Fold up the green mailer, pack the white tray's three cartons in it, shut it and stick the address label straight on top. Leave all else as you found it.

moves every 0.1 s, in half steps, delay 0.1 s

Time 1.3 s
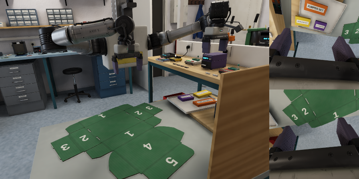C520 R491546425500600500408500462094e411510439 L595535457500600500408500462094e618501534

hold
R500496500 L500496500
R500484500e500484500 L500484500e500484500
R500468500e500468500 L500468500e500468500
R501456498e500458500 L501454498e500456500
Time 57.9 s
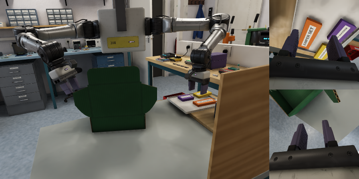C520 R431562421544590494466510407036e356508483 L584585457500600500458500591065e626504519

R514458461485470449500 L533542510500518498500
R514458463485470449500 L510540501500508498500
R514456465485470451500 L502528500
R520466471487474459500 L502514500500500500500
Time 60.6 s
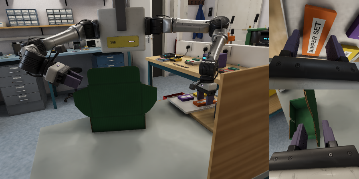C520 R444550408586550506505502400036e366522477 L591602459500600500470500595057e625508516

L500504500500500500496
hold
L500500500500500500496
hold
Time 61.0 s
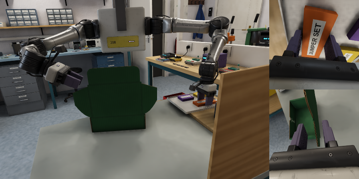C520 R444550408586550506505502400036e366522477 L591603459500600500470500595050e625508516

L500500500500500500496
hold
L500500500500500500496
L500496500
L500486500
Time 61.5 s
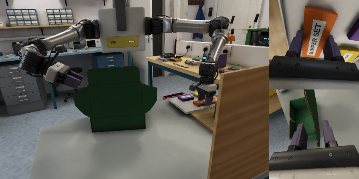C520 R444550408586550506505502400036e366522477 L591603459500600500470500595047e625508516

L498470500
L496448498500498500500
L488432497500492500500
L461440486500478500500e497480490
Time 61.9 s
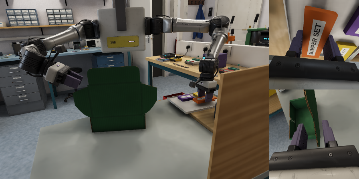C520 R444550408586550506505502400036e366522477 L590594459500600500469500595047e626505519

L432460476500464500500e483484457
L406478468500454500500
L392488465500446500500
L388492465500442500500
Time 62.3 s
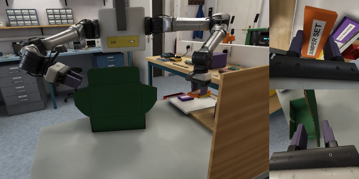C520 R444550408586550506505502400036e366522477 L574586454501600500444500583047e620504507

L390492465500442502500e447506417
L390492465500440502500e439504416
L390494465500440500500e433506418
L387492463500442500500e429506422
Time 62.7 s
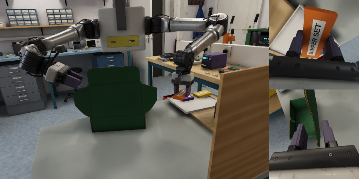C520 R444551408586550506505502400036e366522477 L551585446500600500414500551047e608505489

L387492463498442502500
L388492465498442500500
L388492467500448500500
L382496469500462500500e408510442
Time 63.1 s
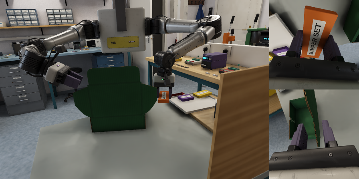C520 R444550408586550506505502400036e366523477 L529583439500600500401500515047e595507477

L378500474500476502500e398508444
L372502478
L371504482
L369502482498500500500
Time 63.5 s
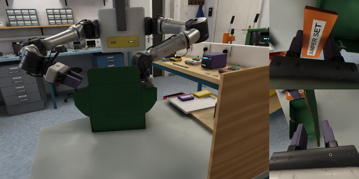C520 R444551408586550506505502400036e366522477 L499583433500600501400500496047e567511463

L371504482e378516474
L381512484e385512483
L397522485
L433544488
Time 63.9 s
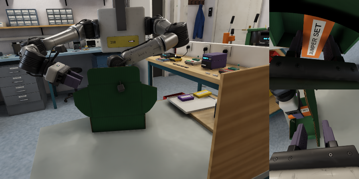C520 R444550408586550506505502400036e366522477 L475585430500600500400500495047e547513459

L468564494
L494576496
L502572498
L502558498
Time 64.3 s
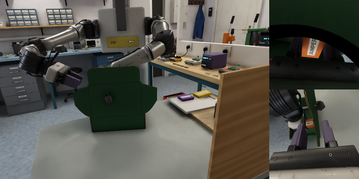C520 R444550408586550506505502400036e366522477 L466597428500600500400500495047e535522460

L502542498500500500513e488520507
L502528498
L502514498
L500508500
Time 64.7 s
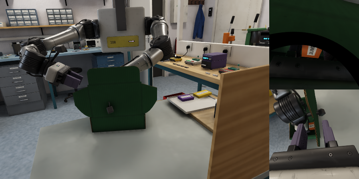C520 R444550408586550506505502400036e366522477 L466607428500600500400500495047e532528462

hold
hold
hold
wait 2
L500480502
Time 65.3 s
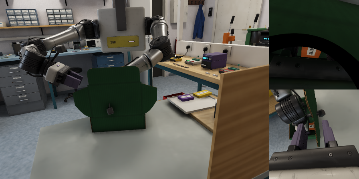C520 R444550408586550506505502400036e366522477 L466608428500600500400500495060e532528462

L500458502
L504426502
L512404505500500500505e535438484
L541410509e557436486
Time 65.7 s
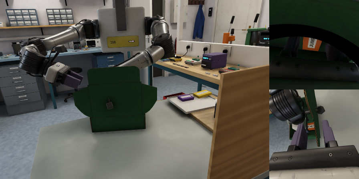C520 R444550408586550506505502400036e366522477 L466599428500600500400500496060e535524461

L571436512
L603466515
L623488518
L634498520e622482526
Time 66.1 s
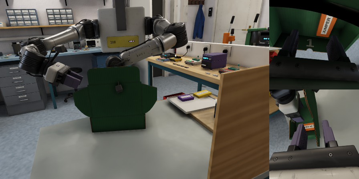C520 R444550408586550506505502400036e366522477 L480584431500600499400500496065e552513460

L636498519e618478535
L632496524502504498500e613482543
L630498530502510498500e609484551
L623500542502526498500e606484559
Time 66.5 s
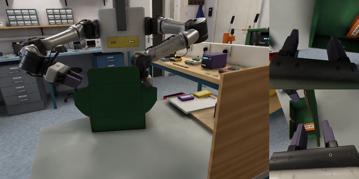C520 R444550408586550506505502400036e366522477 L512583436500600500400500498065e584508470

L618500557504540498500e600484566
L614502567506550496500e593484570
L613504571506556496500e589488579
L613502573506560496500e586486587
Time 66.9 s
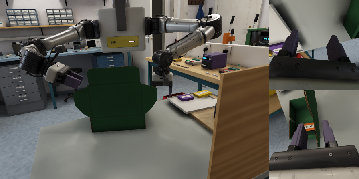C520 R444550408586550506505502400036e366522477 L537583448502600502404502528065e605505486

L613502575506560496500e582484595
L613502573506558496500e575486601
L613504573506558496500
L613502573506558496500
